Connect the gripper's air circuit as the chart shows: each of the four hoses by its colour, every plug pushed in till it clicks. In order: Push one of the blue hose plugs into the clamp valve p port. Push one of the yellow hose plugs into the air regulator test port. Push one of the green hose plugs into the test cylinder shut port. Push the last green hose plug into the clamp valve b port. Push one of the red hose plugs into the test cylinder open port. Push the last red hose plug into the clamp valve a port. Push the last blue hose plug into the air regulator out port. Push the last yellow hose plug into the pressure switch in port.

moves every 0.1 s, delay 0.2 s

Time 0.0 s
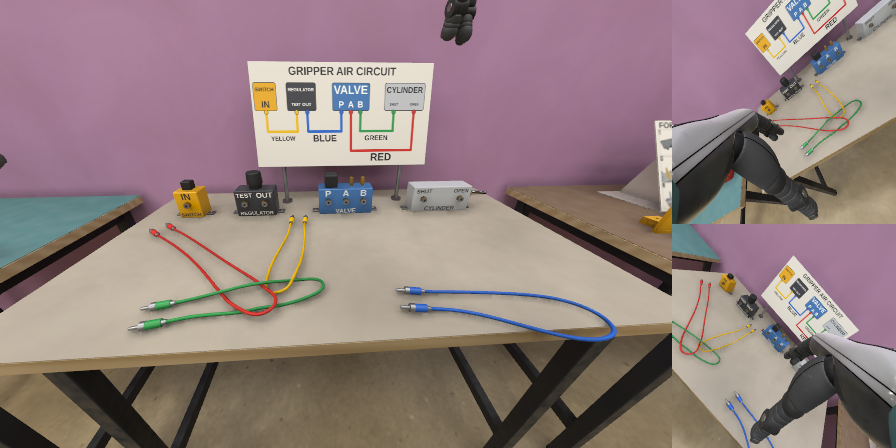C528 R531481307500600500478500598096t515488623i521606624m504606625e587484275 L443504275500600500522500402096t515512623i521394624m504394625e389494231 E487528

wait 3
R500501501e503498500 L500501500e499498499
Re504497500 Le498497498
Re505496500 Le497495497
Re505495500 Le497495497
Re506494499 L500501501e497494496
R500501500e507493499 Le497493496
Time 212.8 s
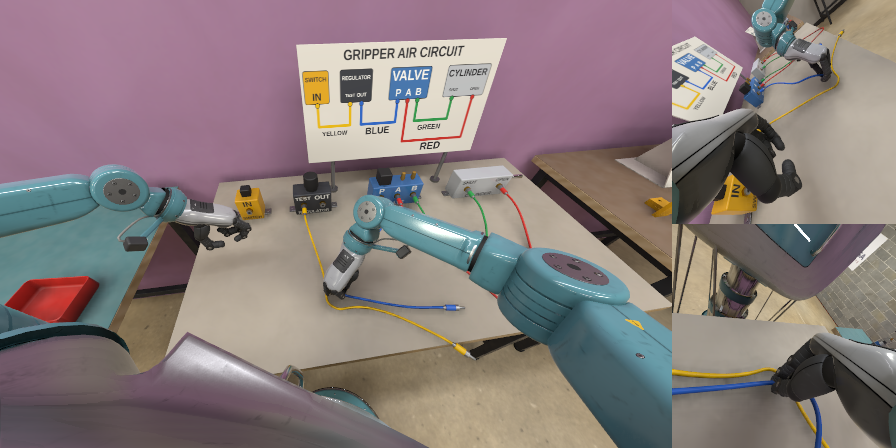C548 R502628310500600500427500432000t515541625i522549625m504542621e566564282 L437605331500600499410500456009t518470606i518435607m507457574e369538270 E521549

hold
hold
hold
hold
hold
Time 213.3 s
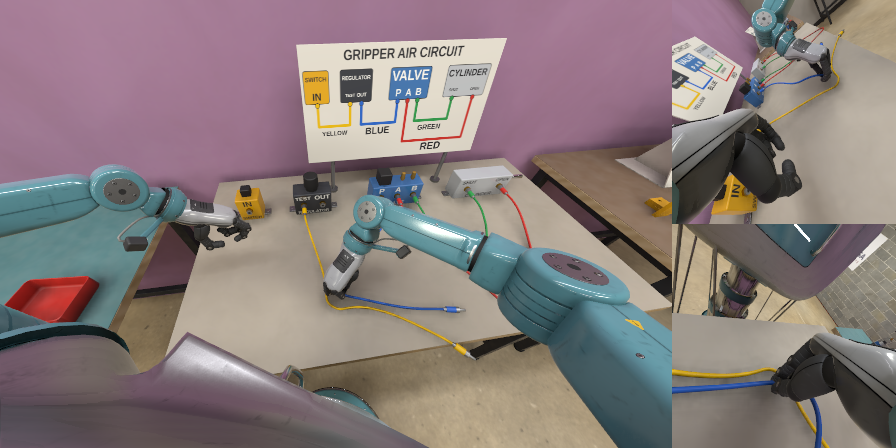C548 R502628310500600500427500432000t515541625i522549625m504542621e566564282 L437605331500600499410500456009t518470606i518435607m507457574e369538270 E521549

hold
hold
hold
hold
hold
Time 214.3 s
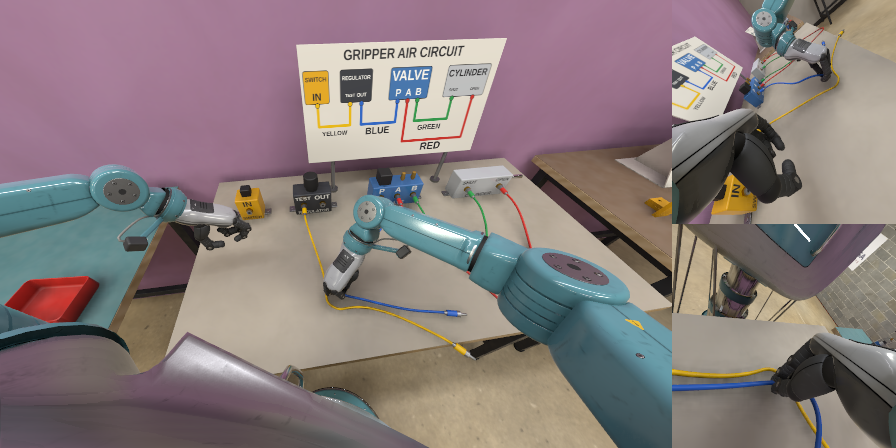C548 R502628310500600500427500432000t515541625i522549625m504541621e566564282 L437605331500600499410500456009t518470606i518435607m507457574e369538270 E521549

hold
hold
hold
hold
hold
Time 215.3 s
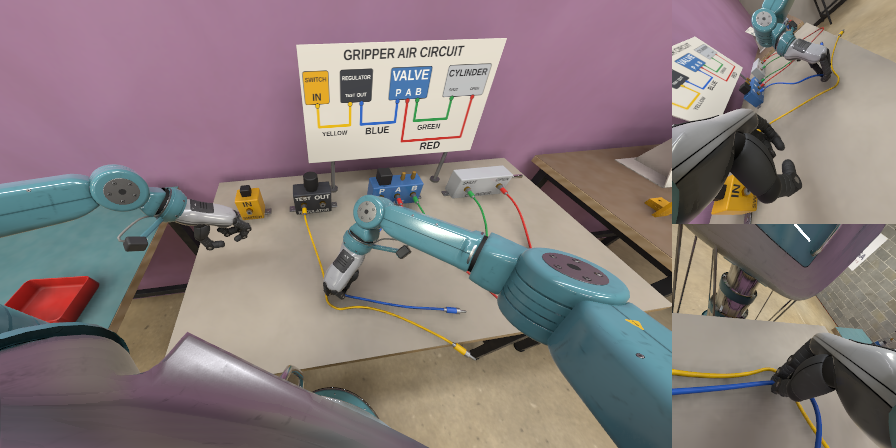C548 R502628310500600500427500432000t515541625i522549625m504541621e566564282 L437605331500600499410500456009t518470606i518435607m507457574e369538270 E521549

Rt500481500i500524501m499532505
Rt501477500i500526500m498531504
Rt501474500i499521499m501517500
Rt500487500i499511499m501508499
hold
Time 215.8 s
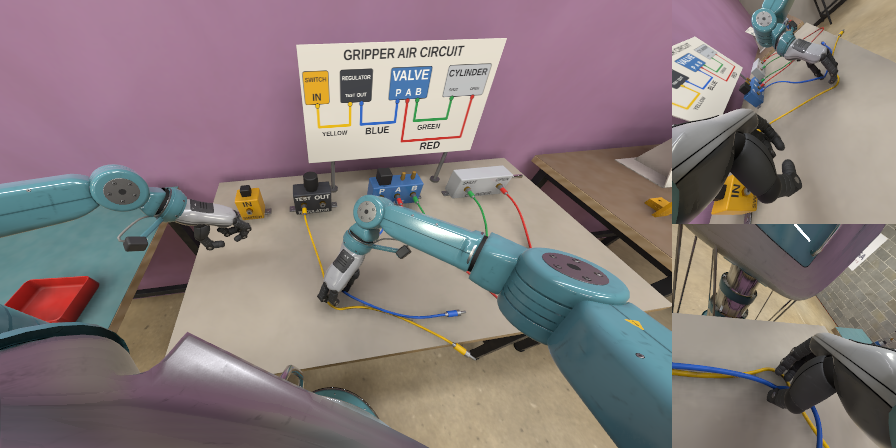C548 R502628310500600500427500432038t516521624i522573625m503575626e566564282 L437605331500600499410500456009t518470606i518435607m507457574e369538270 E521549

hold
Rt500501500
hold
hold
hold
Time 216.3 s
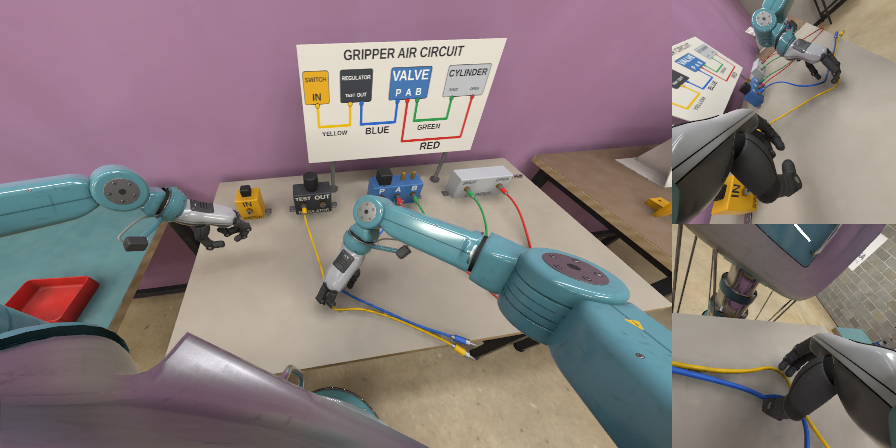C548 R502628310500600500427500432047t515516624i521578625m504578625e566564282 L437605331500600499410500456009t518470606i518435607m507457574e369538270 E521549

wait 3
R500499500
R500492500
R501481500
R508470496500503500500
R518464490500506500500
R531470483500511500500
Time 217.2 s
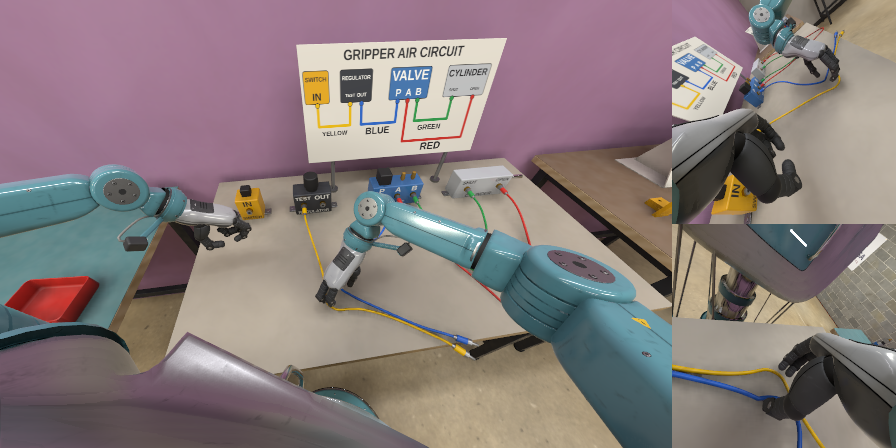C548 R503622310500600500426500432047t515516624i521578625m504578625e570561282 L437605331500600499410500456009t518470606i518435607m507457574e369538270 E521549

R542481478500515500500e561491479
R547491475499517500500e562493471
R548495474499517500500e559495464
R548497474499517501500e554496459
R548497475499517501500
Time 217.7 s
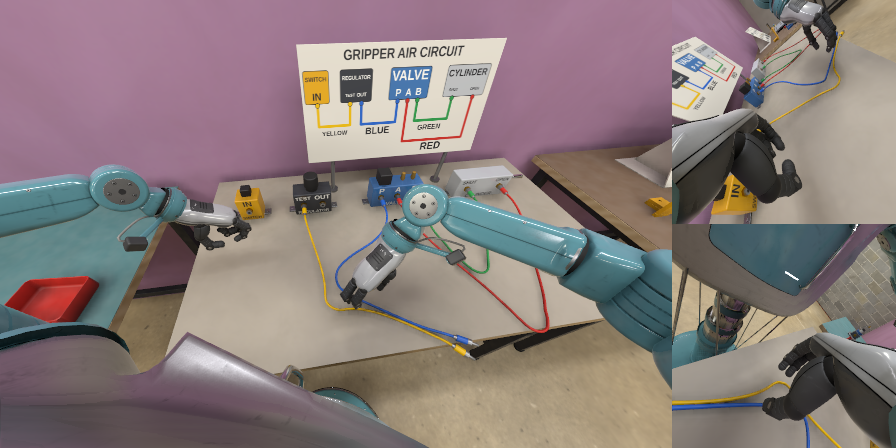C548 R519611302501600501414501449047t515516624i521578625m504578625e594557274 L437605331500600499410500456009t518470606i518435607m507457574e369538270 E521549

R548496475499518500500
R548496475499518500500
R547496475500518500500
R547496476500519500500
R547496478499521500500e523485439
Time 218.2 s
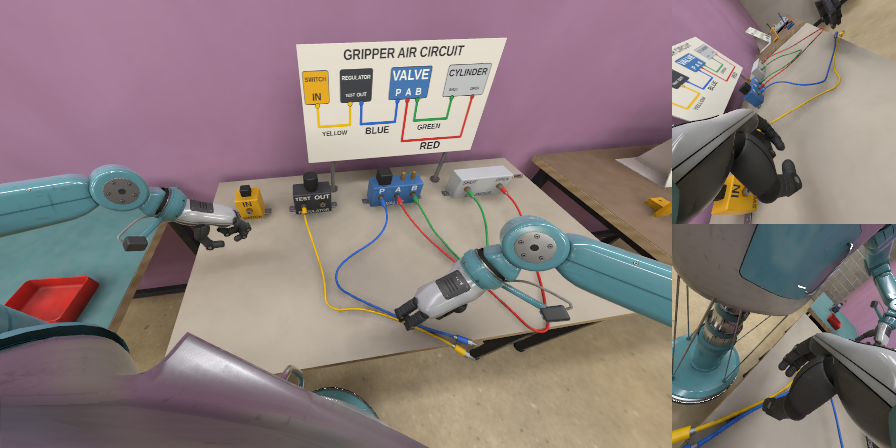C548 R547609287500600501402500482047t515516624i521578625m504578625e623553242 L437605331500600499410500456009t518470606i518435607m507457574e369538270 E521549

R547496479499522500500e517481439
R546495480500522500500
R545495482500523500500
R544495483499524500500
R543495485499525500500
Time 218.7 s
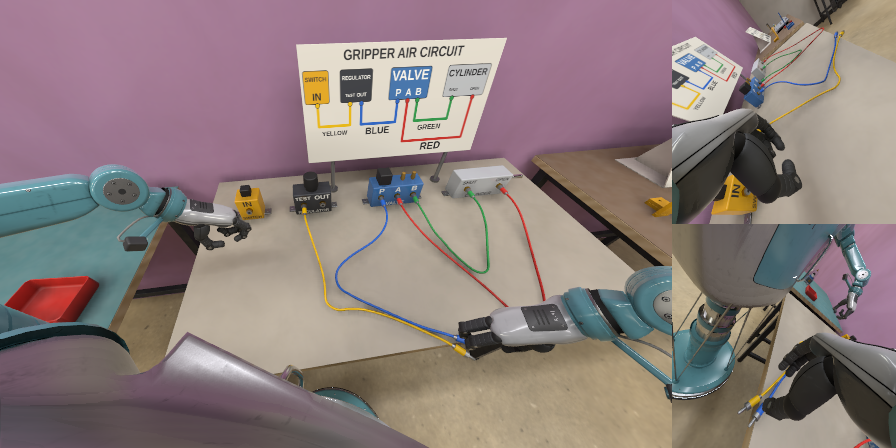C548 R571606276500600501402500521047t515516624i521578625m504578625e631545210 L437605331500600499410500456009t518470606i518435607m507457574e369538270 E521549

R541495486500526500500
R540494488500527500500
R538493489500527500500
R537494491500528499500
R534494493500527499500
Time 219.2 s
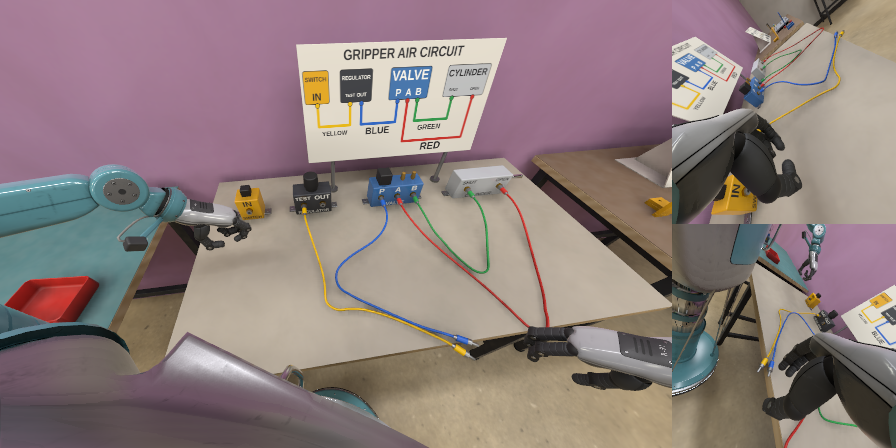C548 R593603269499600501423499564047t515516624i521578625m504578625e627536186 L437605331500600499410500456009t518470606i518435607m507457574e369538270 E521549

R531494494500526500500
R525496496500521500500
R518497497500515500500
R510498499500508500500
hold
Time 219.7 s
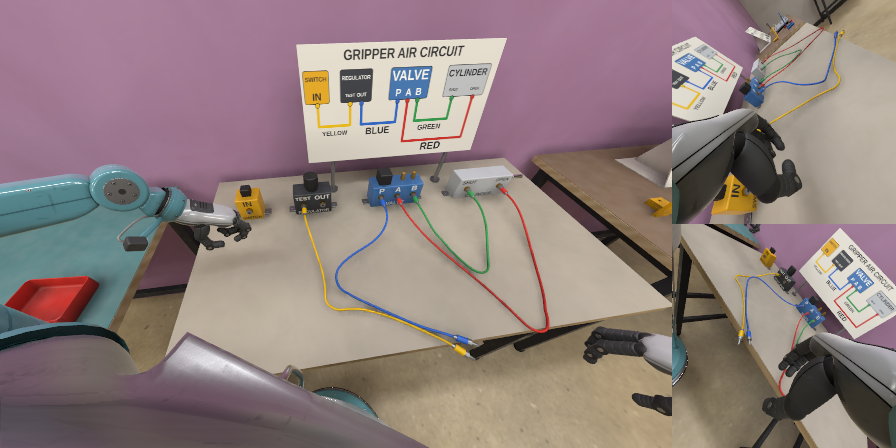C548 R609601265500600501458499591047t515516624i521578625m504578625e622531176 L437605331500600499410500456009t518470606i518435607m507457574e369538270 E521549

hold
hold
B501498500
B507490500
B515478499
B523466498
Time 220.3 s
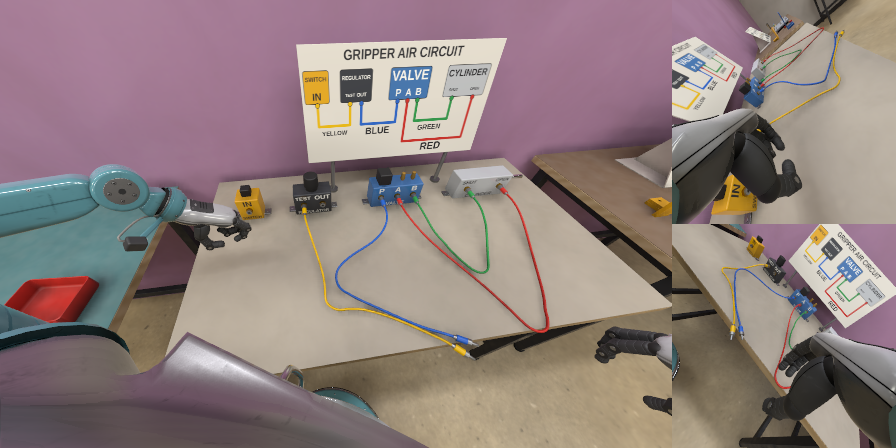C548 R611600265500600501462499592047t515516624i521578625m504578625e624531176 L437605331500600499410500456009t518470606i518435607m507457574e371538271 E521549

B529457498
B532453498
B531453498
B528458498
B523466499
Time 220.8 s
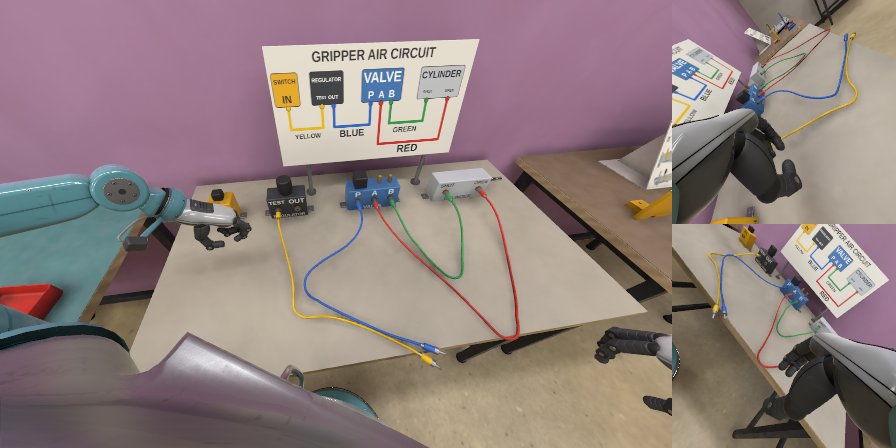C548 R611600265500600501462499592047t515516624i521578625m504578625e625531176 L437605331500600499410500456009t518470606i518435607m507457574e372538271 E521549

B516476499
B508489499
hold
R497499499500501499500
hold
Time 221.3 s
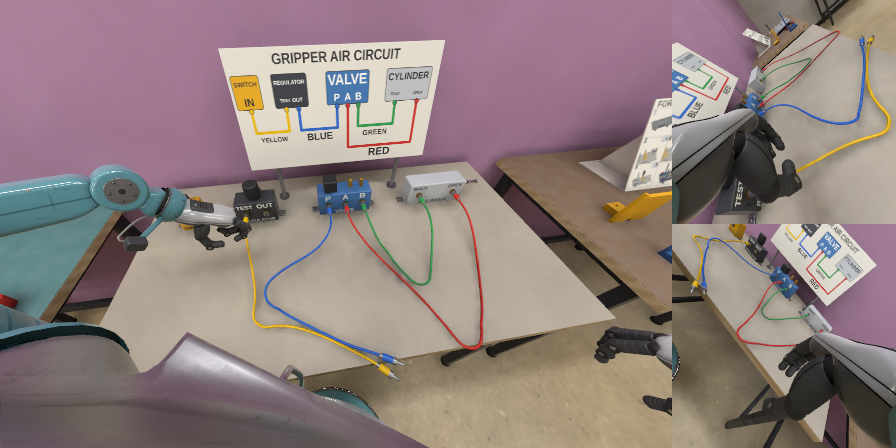C548 R611600265499600501462499592047t515516624i521578625m504578625e621531175 L437605330500600499410499456009t518470606i518435607m507457574e368538270 E521549

hold
hold
hold
hold
L507501496500505500500
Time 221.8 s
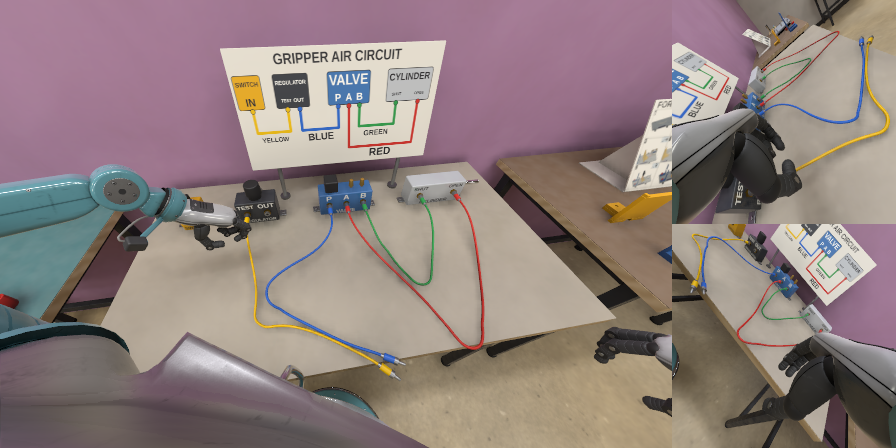C548 R611600265500600501462500593047t515516624i521578625m504578625e622531175 L437605331500600499410500456009t518470606i518435607m507457574e369538270 E521549

L515502492500510500500
L523503487500516500500
L530504483500521500500
L535504480500525500500
L536504479500526500500
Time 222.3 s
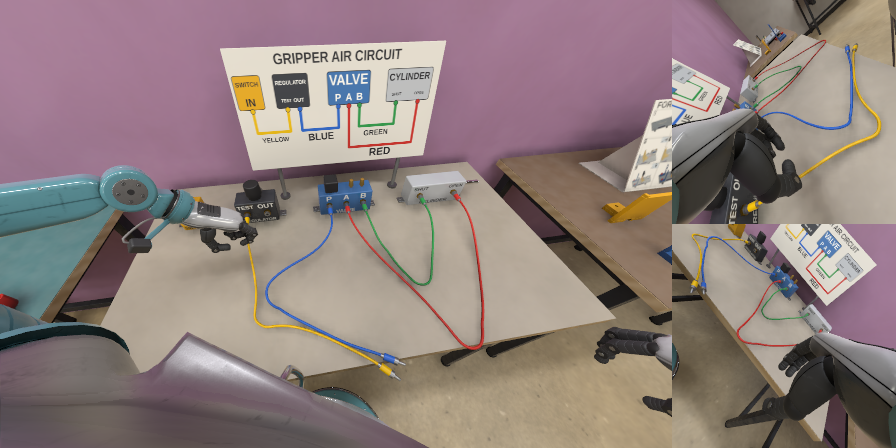C548 R611600265500600501463500593047t515516624i521578625m504578625e622531175 L444606327500600500404500472009t518470606i518435607m507457574e371538277 E521549

L536504479500526500500
L536505479500526500500
L537505479500526500500
L537505479500526499500
L536504479499526499500e533501541
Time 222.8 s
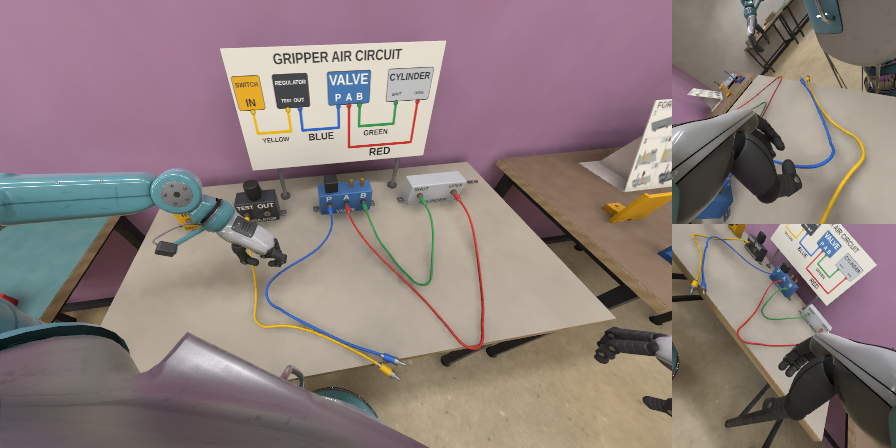C548 R611600265500600500463500593047t515516624i521578625m504578625e622531175 L463608316499600500402499519009t518470606i518435607m507457574e380540296 E521549

L536504479499526500500e538501541
L536504480500526500500
L536505479500525500500
L536504479500525499500
L536504479500526500500
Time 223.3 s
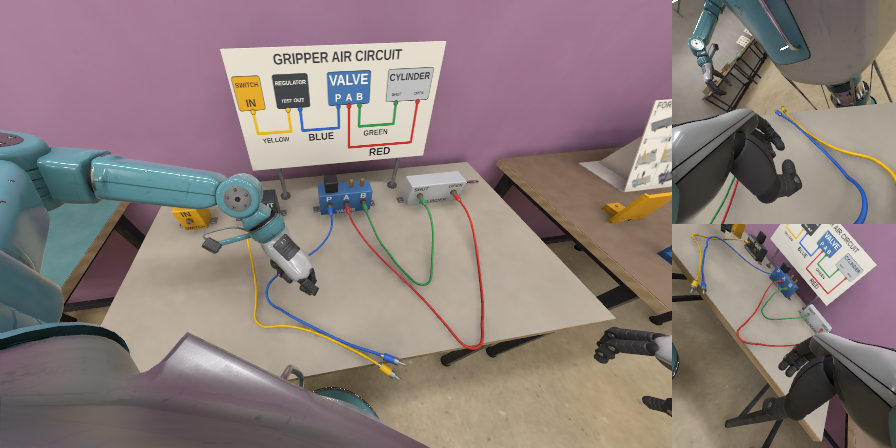C548 R611600265500600500463500593047t515516624i521578625m504578625e622531175 L482611305499600500421500562009t518470606i518435607m507457574e401543317 E521549

L536504479500526500500e557506525
L536505479500526500500e559505520
L536505479500525499500e560506514
L536504479500525499500
L535505478500526500500
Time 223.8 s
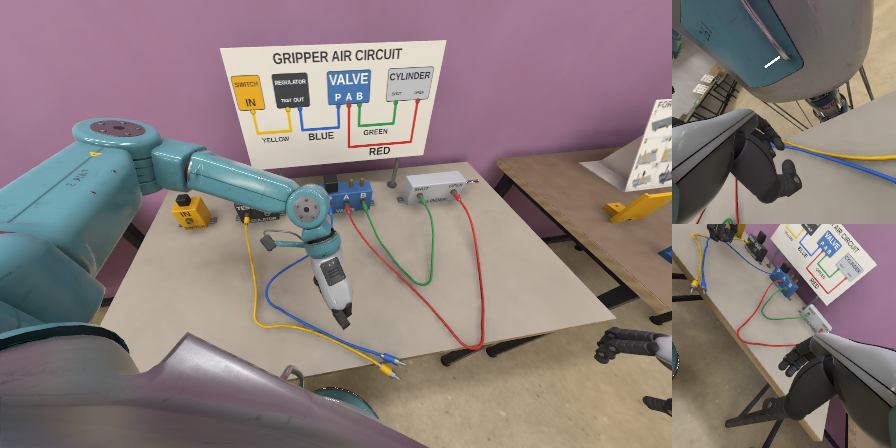C548 R611600265500600500462500593047t515516624i521578625m504578625e622531175 L501613294499600500458500591009t518470606i518435607m507457574e430546328 E521549

L536505478500526500500
L536505479500525499500
L535506479500525499500e560507486
L533508479500525500500e557505482
L531511481501522500500e552509478
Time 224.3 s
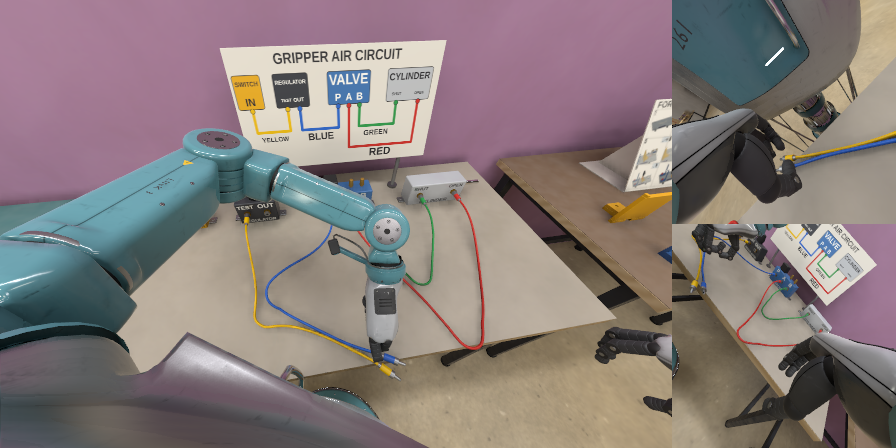C548 R611600265500600500463500593047t515516624i521578625m504578625e622531175 L520615283500600500504500600009t518470606i518435607m507457574e463551326 E521549

L522515487501515500500e534516481
L512515493500509499500e515518487
L504510498e505513493
L501503500e501505498
hold
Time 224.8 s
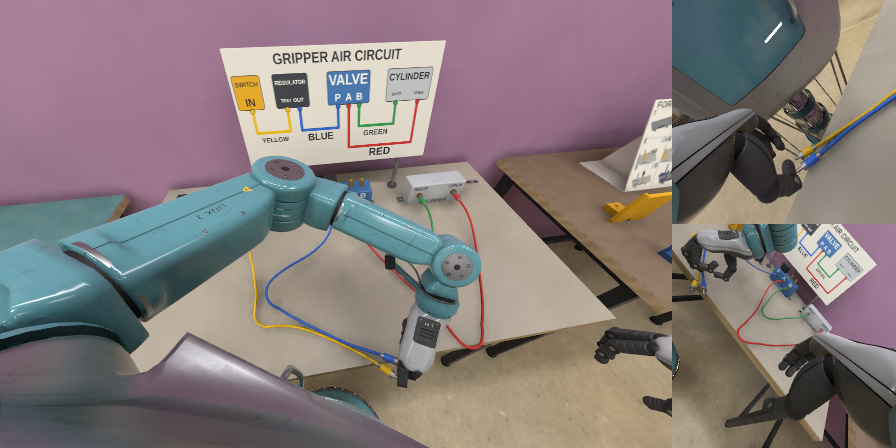C548 R611600265500600500462500593047t515516624i521578625m504578625e622531175 L532622275500600499533501594009t518470606i518435607m507457574e479558318 E521549

hold
hold
hold
hold
L496507501e496509499
L493514503501500501500e492517498
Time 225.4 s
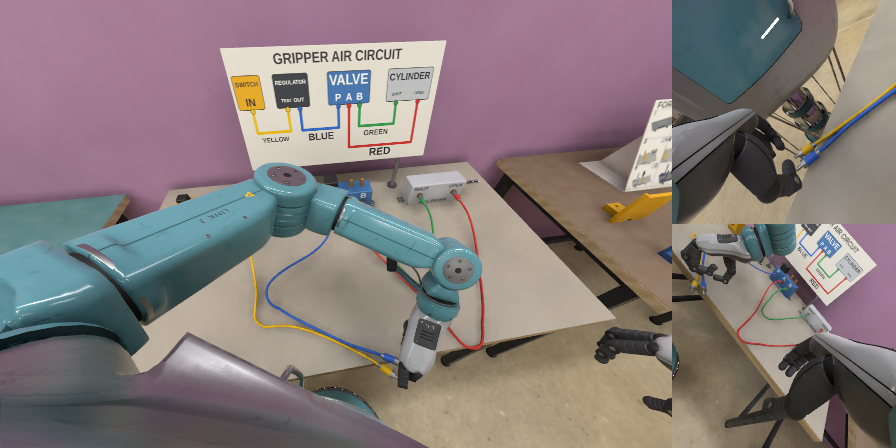C548 R611600265500600501462500593047t515516624i521578625m504578625e622531175 L532622276500600500533500594009t518470606i518435607m507457574e478558318 E521549

L490520504
L491522504
L494521502
L497517500
L499513499
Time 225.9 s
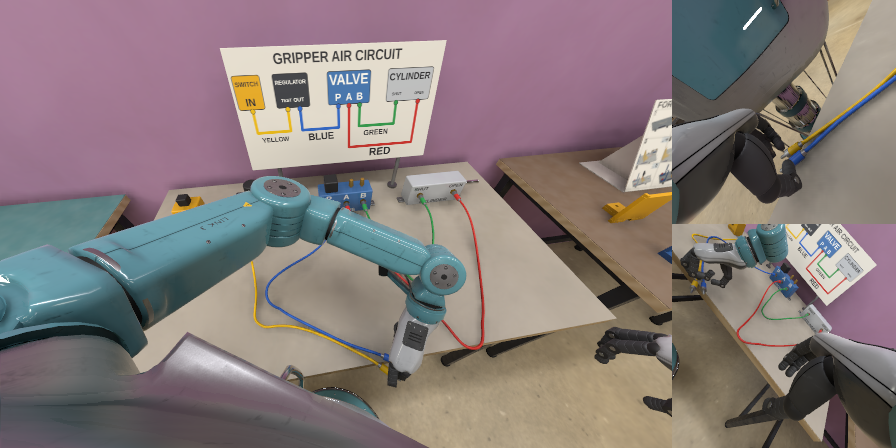C548 R611600265500600501462500593047t515516624i521578625m504578625e622531175 L528631277500600500533500594009t518470606i518435607m507457574e475566317 E521549

L500508499
L500504499
hold
Li500500501
hold
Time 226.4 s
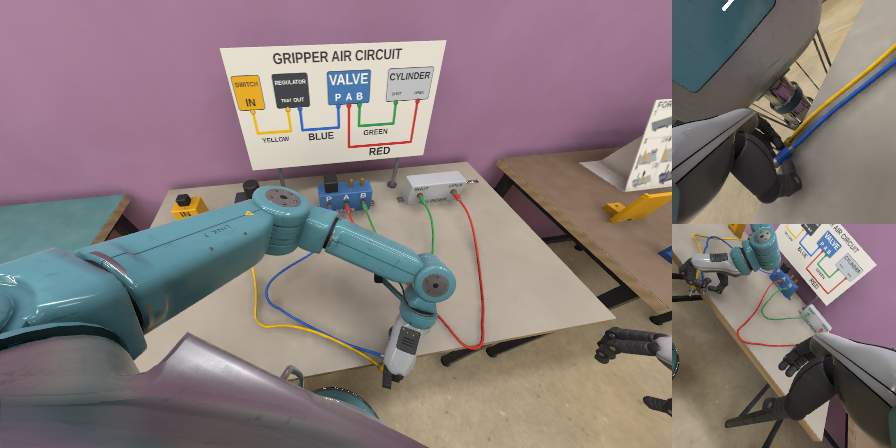C548 R611600265500600501463500593047t515516624i521578625m504578625e622531175 L528636277499600501533500594009t518470606i518435607m507457574e475568316 E521549

hold
hold
hold
Lt499495501i500505500
hold
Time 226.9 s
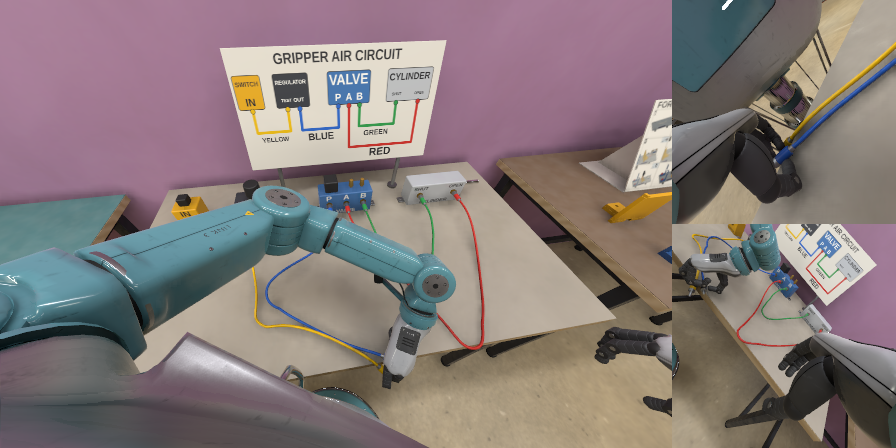C548 R611600265500600501463500593047t515516624i521578625m504578625e622531175 L528636277500600501533500594009t518470606i518435608m507457574e475568316 E521549

Lt500496500i501506499
Li501506500
Lt501500498i501503498
Lt501492495i502509494m500499498
Lt502485491i503515490m500500497
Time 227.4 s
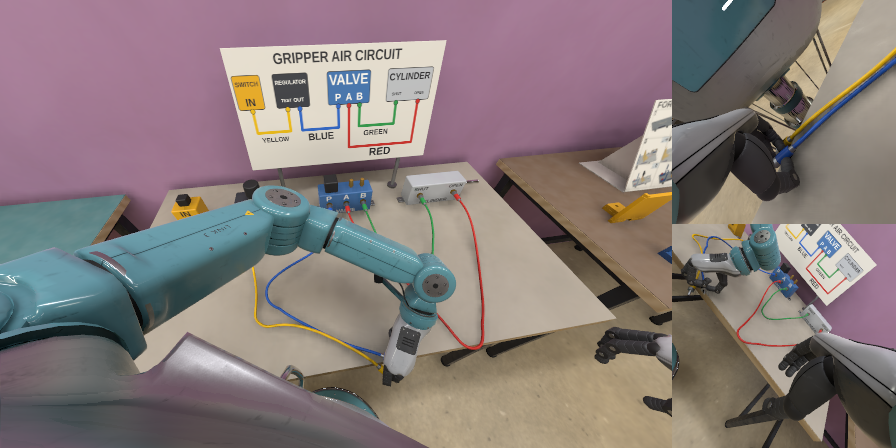C548 R611600265500600501463500593047t515516624i521578625m504578625e622531175 L528636277500600501533500594003t518467606i518441608m507457574e475568316 E521549

Lt502483491i503515490m500500497
Lt502483491i503517490m500500497
Lm500500497
Lm500500497
Lm500500497
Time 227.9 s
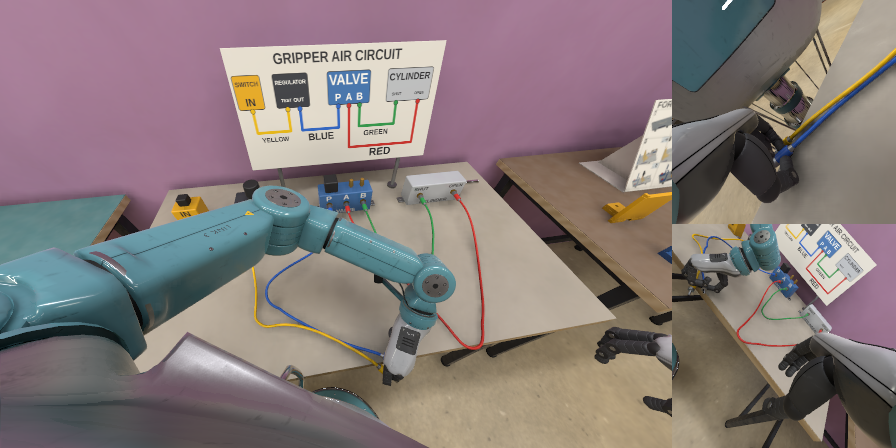C548 R611600265500600501463500593047t515516624i521578625m504578625e622531175 L528636277499600501533500594000t518465605i519443607m507456569e475568316 E521549

hold
L500499501m500500497
L500494507
L499486516500498500500
L498475524500495500500m500499498
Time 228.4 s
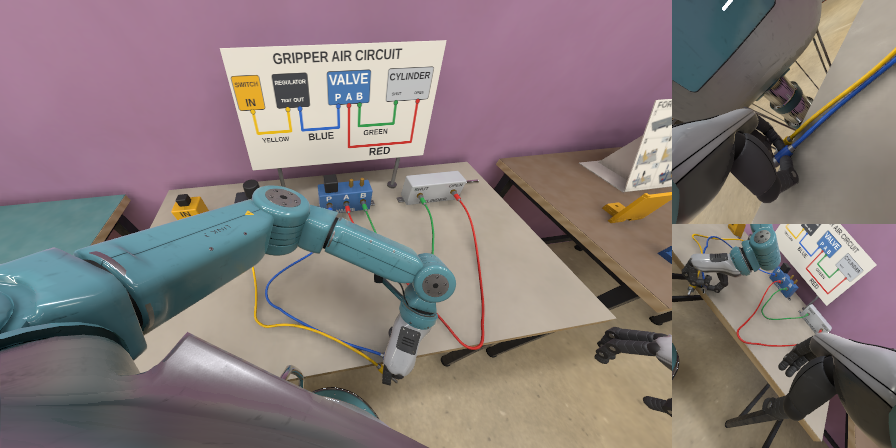C548 R611600265500600501463500593047t515516624i521578625m504578625e622531175 L528635278500600501533500594000t518464605i519443607m507456565e474567316 E521549

L495466528500491500500e482479516
L493462530500488500500e477476518
L491463529500486500500e474478516
L486475525499484500500e468486514
L480487521499482500500
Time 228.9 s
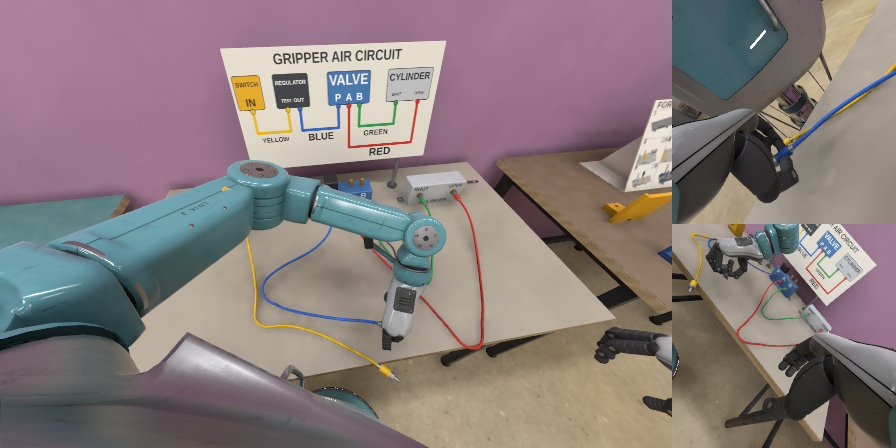C548 R611600265500600501463500593047t515516624i521578625m504578625e622531175 L525618292500600501516499599000t518464605i519443607m507455563e464557324 E521549

L476496518500481500500
L475499517500481500500
L475501516500481501500
L475501516500481501500
L475500516499481500500
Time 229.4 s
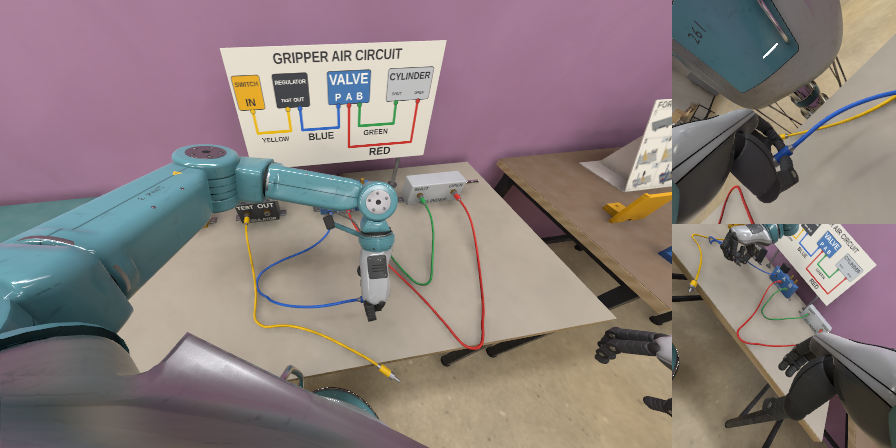C548 R611600265500600501462500593047t515516624i521578625m504578625e622531175 L513615302500600500482500598000t518464605i519443607m507455563e443555328 E521549

L474500516499481500500e457496495
L474500516500481500500e459493494
L475501516500481500500e461493492
L475501516500481500500
L474500516500481500500
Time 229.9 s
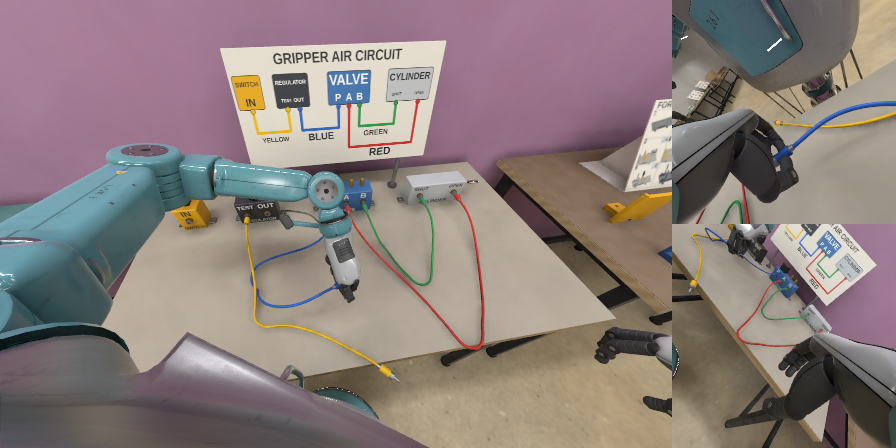C548 R611600265500600501463500593047t515516624i521578625m504578625e622531175 L500615310500600500449500586000t518464605i519443607m507455563e422553325 E521549

L474500515500481500500
L475501515500481500500
L475501516500481500500
L475500516500481500500
L474500516500481500500
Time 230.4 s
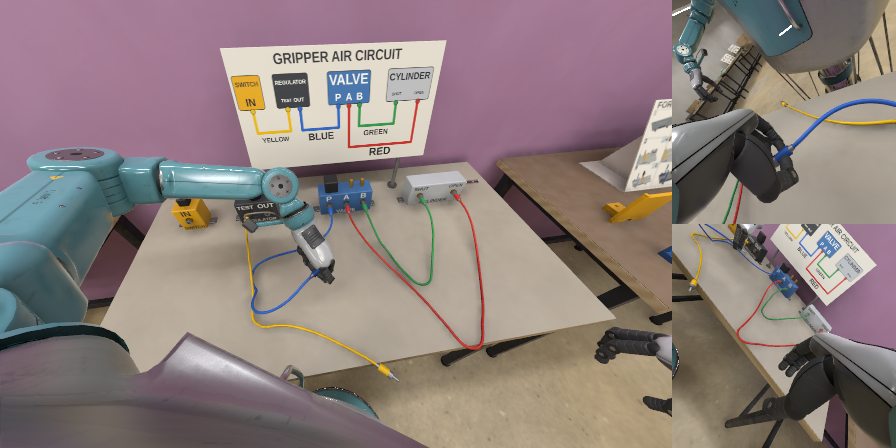C548 R611600265500600501463500593047t515516624i521578625m504578625e622531175 L486615318500600500423500563000t518464605i519442607m507455563e403551317 E521549

L474500515500481500500
L474500516500481500500
L475501516500481500500
L475501516500481500500
L474500515500481500500
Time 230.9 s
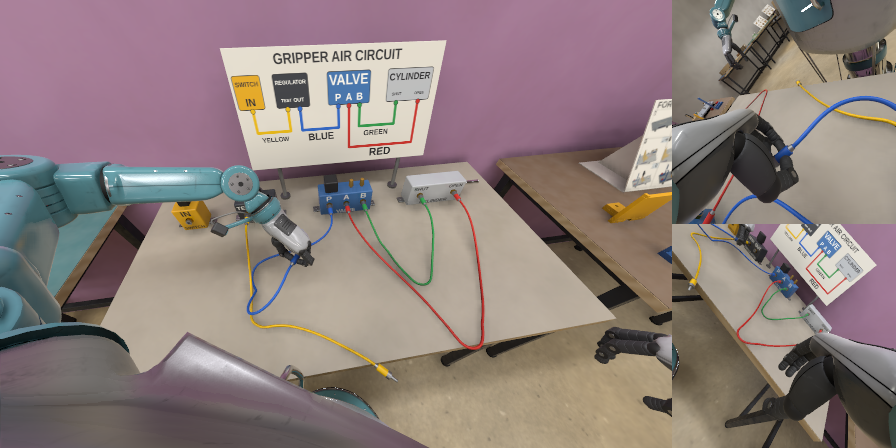C548 R611600265500600501463500593047t515516624i521578625m504578625e622531175 L473615327500600500406500533000t518464605i519442607m507455563e390548307 E521549

L474501516501481500500
L474502517501481500500
L473504519500481500500
L473508522500482500500
L476517526500486501500
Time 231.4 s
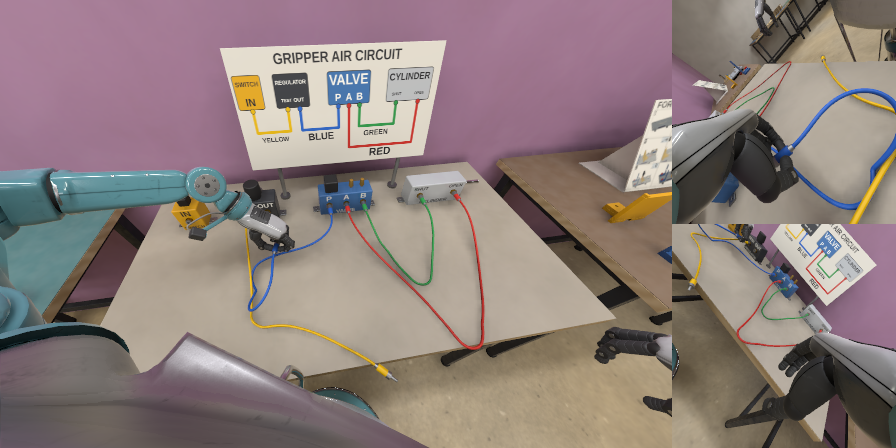C548 R611600265500600501463500593047t515516624i521578625m504578625e622531175 L459616335501600500400501498000t518464605i519442607m507455563e381544297 E521549

L481524529500492501500
L487523525500497500500e508506510
L492517517501499500500e508504510
L496509509
hold
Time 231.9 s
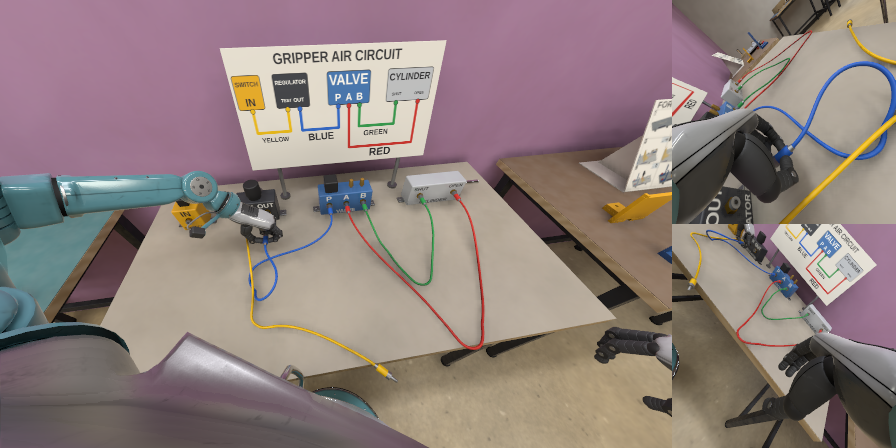C548 R611600265500600500463500593047t515516624i521578625m504578625e622531175 L450626348500600500401500484000t518464605i519442607m507455563e383546299 E521549

Lt502484492i504518488
hold
hold
hold
hold
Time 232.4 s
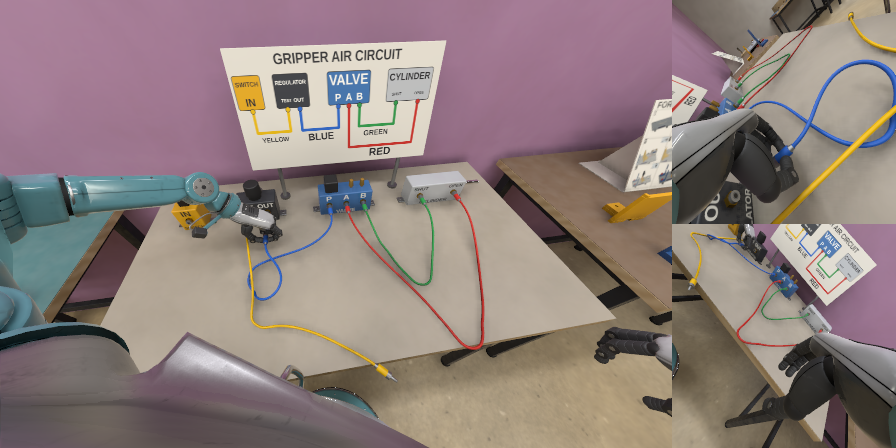C548 R611600265500600501463500593047t515516624i521578625m504578625e622531175 L450627349500600500401500484000t518464605i518443607m507455563e384546300 E521549

hold
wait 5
L499500509499501500500
L498500519498502499500
L497500527498503499500
L497500528498503500500
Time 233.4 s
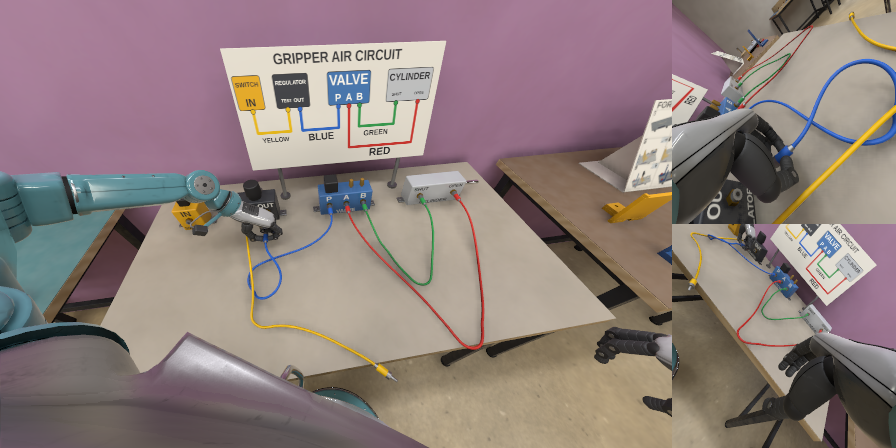C548 R611600265500600501463500593047t515516624i521578625m504578625e622531175 L449627352501600499401500485001t518465605i518443607m507455563e385548302 E521549

L497500525
L497500520
L498500514
L498500510
L498499509
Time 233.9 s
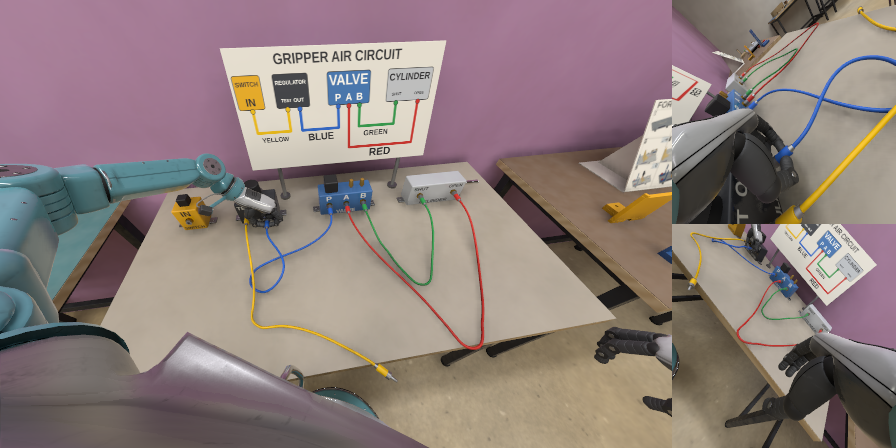C548 R611600265500600500463500593047t515516624i521578625m504578625e622531175 L448627364501600497401500488001t518465605i518443607m507455563e392551308 E521549

L499499508
L500500506
hold
hold
hold
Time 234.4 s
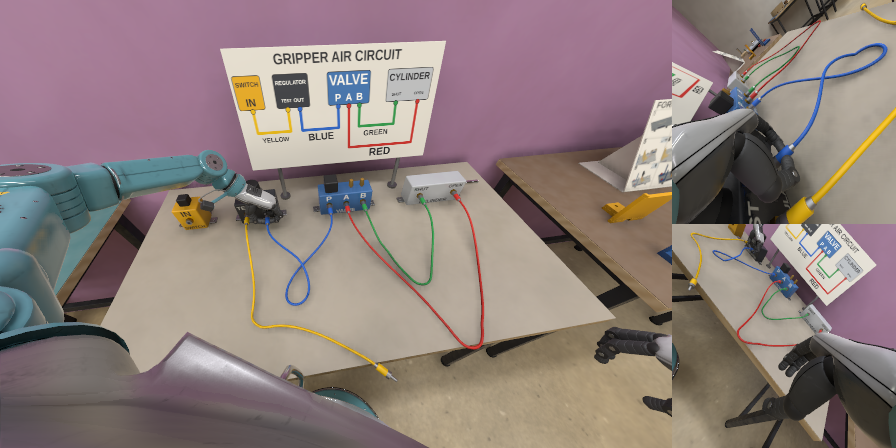C548 R611600265500600501463500593047t515516624i521578625m504578625e622531175 L447627366501600497401500488001t520465605i519443607m507455563e394552310 E521549

L498500506501500500500
L497499510
L496499510
L496499511501500500500
L496500512
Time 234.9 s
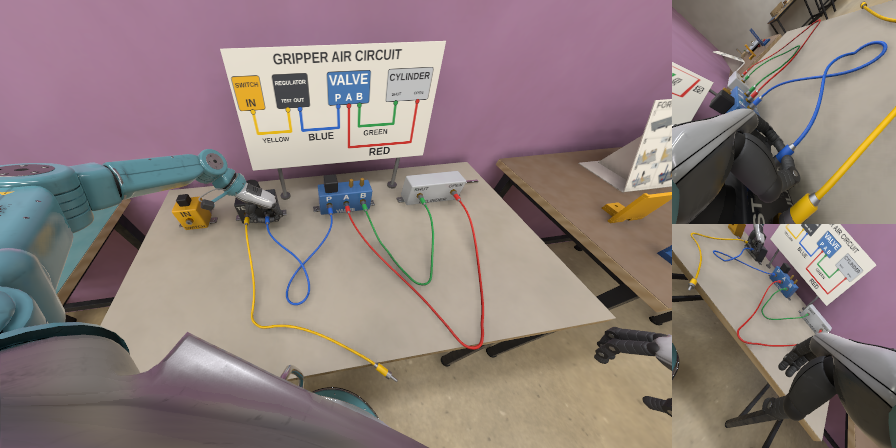C548 R611600265500600501463500593047t515516624i521578625m504578625e622531176 L447627368501600498401500489001t520465605i519443607m507455563e395552311 E521549

L496500512t500483490i504517489
L496499512
hold
hold
hold
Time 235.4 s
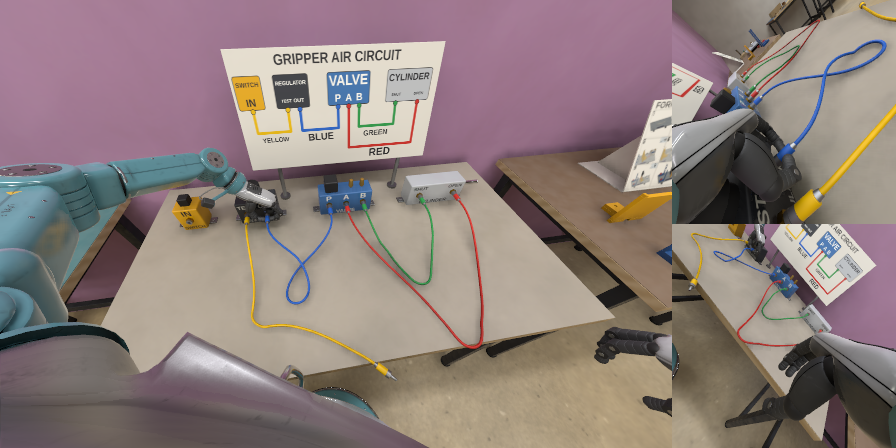C548 R611600265500600501463499593047t515516624i521578625m504578625e622531176 L447627369500600498400500490000t522465605i519443607m507455563e396553312 E521549

L495500511
L494500512
L496499509
hold
L497499509
L498499509500499500500
L499500509
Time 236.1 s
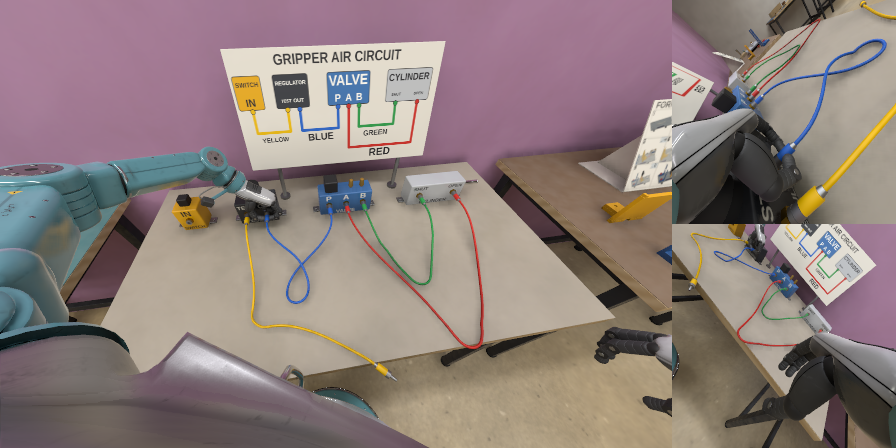C548 R611600265500600501463499593047t515516624i521578625m504578625e622531176 L446627370500600498400500490000t522464605i519443607m507455563e396553312 E521549

hold
L498501509
hold
L497502509
L496501509
hold
L497500509
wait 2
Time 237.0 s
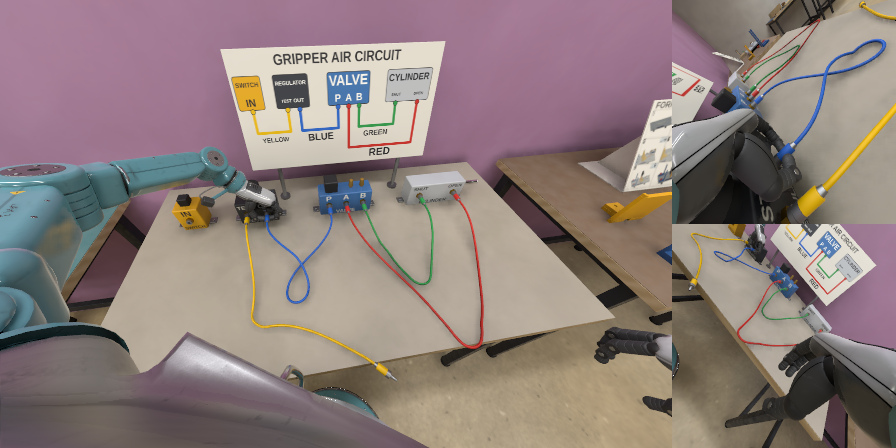C548 R611600265500600501463499593047t515516624i521578625m504578625e622531176 L446627370500600498400500490000t522465605i519443607m507455563e396553312 E521549

L499500504
L500500500
L501501498
L501501496
hold
hold
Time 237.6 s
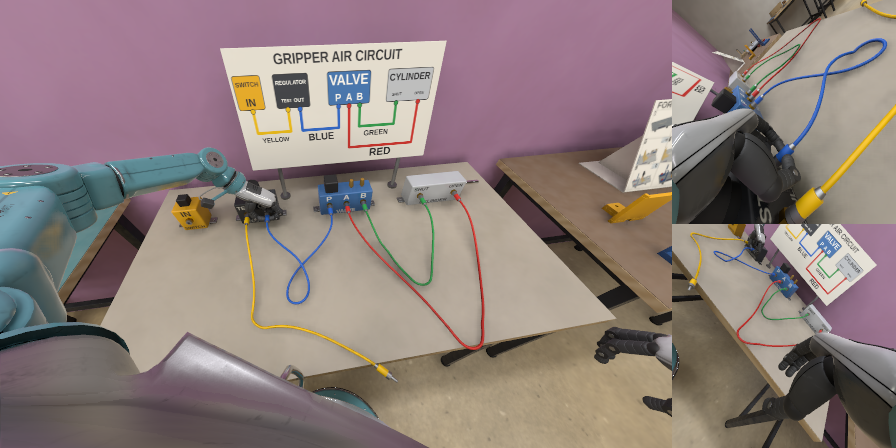C548 R611600265500600501463500593047t515516624i521578625m504578625e622531175 L447627369500600499401500489000t520465605i519443607m507455563e395552310 E521549

L500500500500500500500
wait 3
Lt500485492i503515491
Lt500494497i501507497
Lt500501500i500501500
Lt500501500i500499500
Lt500502500i500499499
Lt500502500i500498499
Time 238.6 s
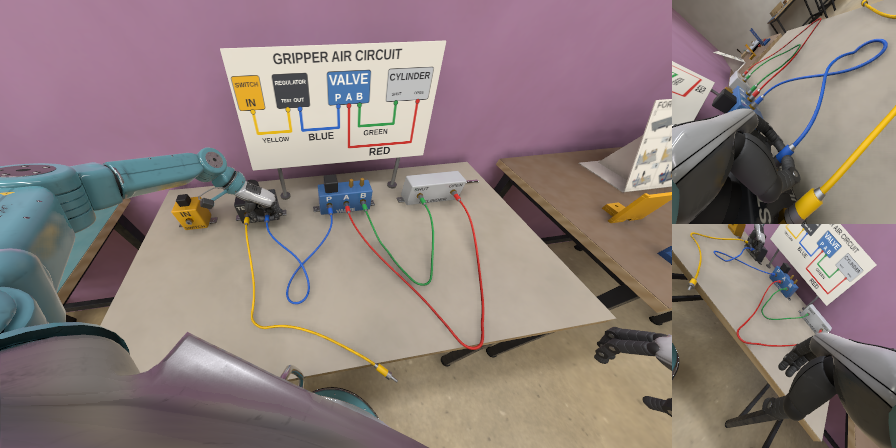C548 R611600265500600501463500593047t515516624i521578625m504578625e622531175 L447626369501600499401500489003t520466606i518441608m507455563e395552310 E521549

Lt500504500i500496499m500500501
Lt498505502i499494500m500501505
Lt498503500i499496500m500502507
Lt498501500m500501507
L500499500m500500506
L501493496
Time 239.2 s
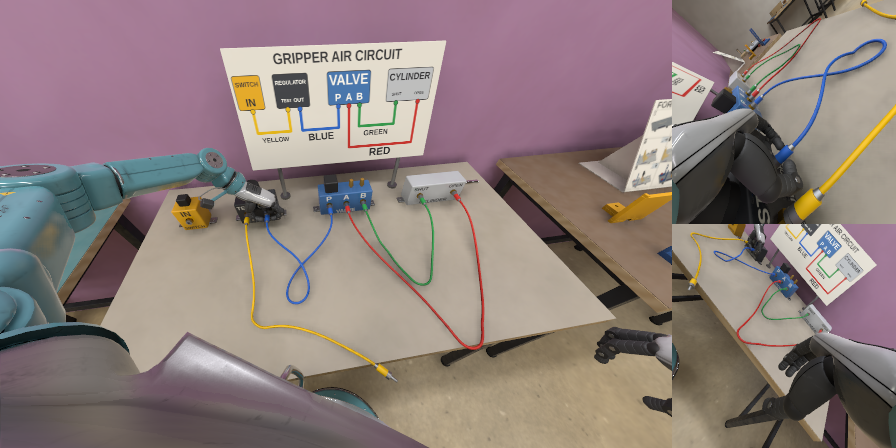C548 R611600265500600501463500593047t515516624i521578625m504578625e622531175 L447627368500600499401500489010t518471606i518435607m507457569e395552310 E521549

L502484492499500500500m500499503
L508478483499505500500
L515476475500512500500
L522482468500518500500
L528491466500522500500
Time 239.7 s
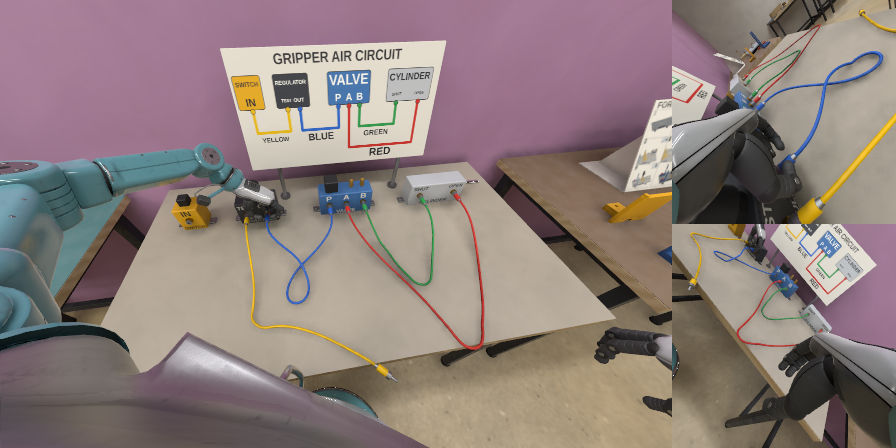C548 R611600265500600501463500593047t515516624i521578625m504578625e622531175 L449620363500600498400500494011t518471606i518435607m507456574e391548308 E521549

L530498465500524500500
L530500464499524500500
L530501464499524500500e513502511
L530500464499524499500e515502512
L530500465500525499500e517503513
